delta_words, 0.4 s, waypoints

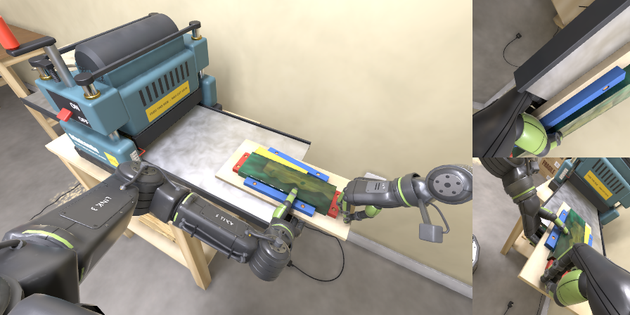R 276 514 277, 0 100 1, -86 0 51, 0, tips 13 42 122, 24 48 125, 5 51 126, -10 41 60, -22 40 54. L 152 528 346, 50 -14 86, -6 -99 -12, 30, tips 15 -27 124, 21 -72 126, 4 -72 126, -13 -72 122, -28 -69 110. Base. Head 16 47. Camera 1411, 0 73 68, 100 0 0

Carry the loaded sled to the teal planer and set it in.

R right 11 down 5 away 28 tipaway 6 ccw 8 tipleft 13t499500501i500499500m500499500r500500500l501500499 L up 2 tipaway 0 open 6t500504500i500496500m500496500r500495500l500496500 B500500500 E499500
